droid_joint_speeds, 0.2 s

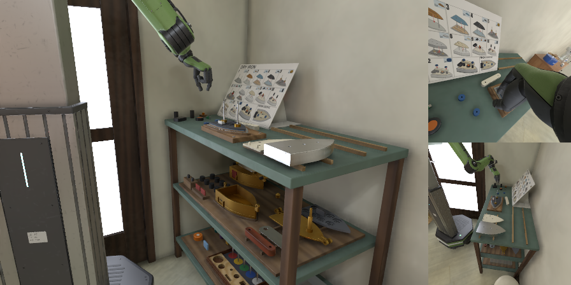R joints -3 38 101 -111 119, 353 -485 967, 9 -10 -99, -48 -88 5, 7, tips 15 31 125, 16 62 126, 6 44 75, -10 40 66. Torso joints 873. Base. Camera -863 -391 1050, 96 -11 -26, -11 -99 -1

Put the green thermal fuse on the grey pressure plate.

[0.00, 0.00, 0.00, 0.00, 0.00, 0.92, 0.000, 0.000, 0.000, 0.000, 0.000, 0.000, 0.000, 0.000, 0.000, 0.000, 0.000, 0.000, 0.000, 0.000, 0.000, 0.43]
